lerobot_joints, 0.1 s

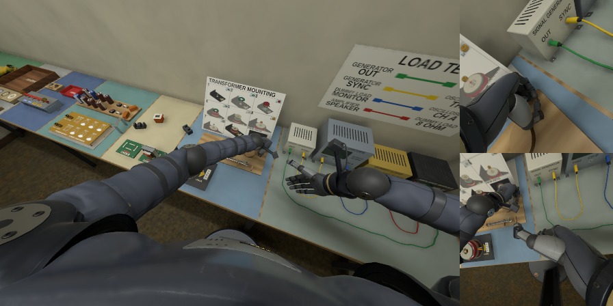R joints 53 75 -82 139 58 -51 125, 342 -150 227, -14 80 -58, 60 -40 -70, 30, tips 86 61 87, 21 106 124, 4 107 125, -13 107 121, -29 103 103. L joints 51 -7 -82 35 40 -31 26, 608 -96 5, -1 0 -100, -85 53 0, 3, tips 17 -32 106, 19 -57 108, 6 -43 74, -10 -40 66, -21 -40 59. Torso joints 857. Base. Head 10 57. Camera 118 11 734, 53 9 -84, 17 -99 0
{"right_j1.pos": 52.5, "right_j2.pos": 75.0, "right_j3.pos": -81.8, "right_j4.pos": 138.6, "right_j5.pos": 58.1, "right_j6.pos": -51.3, "right_j7.pos": 125.0, "right_grip.pos": 32, "right_thumb_x.pos": 85.6, "right_thumb_y.pos": 61.2, "right_thumb_z.pos": 87.4, "right_index_x.pos": 20.8, "right_index_y.pos": 106.3, "right_index_z.pos": 124.0, "right_middle_x.pos": 3.7, "right_middle_y.pos": 106.5, "right_middle_z.pos": 124.9, "right_ring_x.pos": -12.8, "right_ring_y.pos": 106.6, "right_ring_z.pos": 121.4, "right_little_x.pos": -29.0, "right_little_y.pos": 103.0, "right_little_z.pos": 102.8, "left_j1.pos": 51.3, "left_j2.pos": -7.2, "left_j3.pos": -82.4, "left_j4.pos": 34.8, "left_j5.pos": 40.4, "left_j6.pos": -31.0, "left_j7.pos": 25.8, "left_grip.pos": 3, "left_thumb_x.pos": 17.5, "left_thumb_y.pos": -32.5, "left_thumb_z.pos": 106.5, "left_index_x.pos": 18.5, "left_index_y.pos": -56.9, "left_index_z.pos": 108.2, "left_middle_x.pos": 6.3, "left_middle_y.pos": -43.4, "left_middle_z.pos": 73.7, "left_ring_x.pos": -10.0, "left_ring_y.pos": -40.3, "left_ring_z.pos": 65.9, "left_little_x.pos": -21.2, "left_little_y.pos": -39.6, "left_little_z.pos": 59.3, "t1.pos": 857.0, "forward.pos": 0.0, "left.pos": 0.0, "turn_left.pos": 0.0, "pan.pos": 9.7, "tilt.pos": 57.5}

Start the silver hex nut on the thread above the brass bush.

{"right_j1.pos": 52.5, "right_j2.pos": 75.0, "right_j3.pos": -81.8, "right_j4.pos": 138.6, "right_j5.pos": 58.1, "right_j6.pos": -51.3, "right_j7.pos": 125.0, "right_grip.pos": 31, "right_thumb_x.pos": 85.5, "right_thumb_y.pos": 61.2, "right_thumb_z.pos": 87.5, "right_index_x.pos": 21.1, "right_index_y.pos": 105.6, "right_index_z.pos": 124.2, "right_middle_x.pos": 3.7, "right_middle_y.pos": 106.5, "right_middle_z.pos": 124.8, "right_ring_x.pos": -12.9, "right_ring_y.pos": 106.7, "right_ring_z.pos": 121.3, "right_little_x.pos": -28.2, "right_little_y.pos": 104.3, "right_little_z.pos": 102.2, "left_j1.pos": 51.3, "left_j2.pos": -7.1, "left_j3.pos": -82.4, "left_j4.pos": 34.9, "left_j5.pos": 40.4, "left_j6.pos": -31.0, "left_j7.pos": 25.9, "left_grip.pos": 0, "left_thumb_x.pos": 18.0, "left_thumb_y.pos": -36.8, "left_thumb_z.pos": 104.1, "left_index_x.pos": 19.6, "left_index_y.pos": -51.0, "left_index_z.pos": 104.7, "left_middle_x.pos": 6.3, "left_middle_y.pos": -43.4, "left_middle_z.pos": 71.2, "left_ring_x.pos": -10.0, "left_ring_y.pos": -40.4, "left_ring_z.pos": 63.2, "left_little_x.pos": -21.2, "left_little_y.pos": -39.6, "left_little_z.pos": 57.4, "t1.pos": 856.9, "forward.pos": 0.0, "left.pos": 0.0, "turn_left.pos": 0.0, "pan.pos": 9.6, "tilt.pos": 57.4}
